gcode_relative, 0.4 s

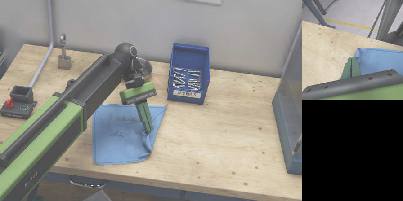R 203 -630 72, -64 5 -76, 14 99 -4, 2. Camera -464 24 987, 54 -53 -65, -63 -77 10

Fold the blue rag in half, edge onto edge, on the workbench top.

G91 G1 X-7.6 Y-1.4 Z0.6 A-2.1 B0.8 C-3.0 S1.0
